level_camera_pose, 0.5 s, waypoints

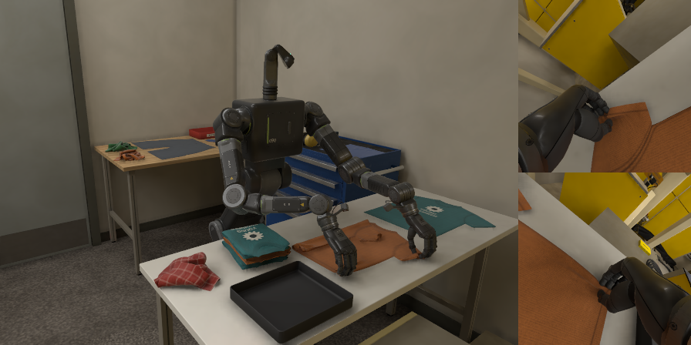R 288 667 1131, 0 100 0, 60 0 -80, 11, tips 16 39 121, 21 63 124, 4 66 124, -12 64 122, -28 66 109. L 578 667 1242, 0 100 0, -60 0 80, 14, tips 16 -35 122, 21 -62 124, 4 -66 124, -12 -63 122, -28 -66 109. Base. Camera 1482, 0 29 96, 100 -2 0
R572667533500600500560500420011t500500500i500500500m500500500r500500500l500500500 L645667560500600500440500580014t500500500i500500500m500500500r500500500l500500500 B500500500

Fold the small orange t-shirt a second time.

R571667534500600500560500420001t500504499i500495500m500496500r500496500l500496500 L644667562500600500440500580002t500492499i500505500m500504500r500502500l500505500
